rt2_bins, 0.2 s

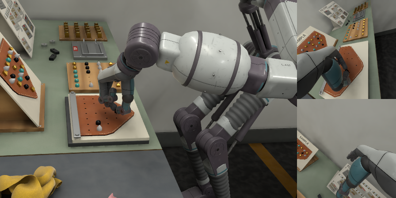R 773 -186 1200, 0 0 -100, 100 0 0, 119, tips 21 -14 152, 30 130 154, 6 130 155. L 653 372 823, -2 4 -100, -38 92 5, 0, tips 24 -42 134, 27 -70 136, 9 -56 79. Camera 1036 1355 1357, -40 -81 -42, -91 41 8

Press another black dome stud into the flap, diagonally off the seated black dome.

0 128 128 128 128 128 128 0 128 128 128 128 128 128 128 128 128 128 127 124 128 128 128 255 128 128 128 128 128 128 128 128 128
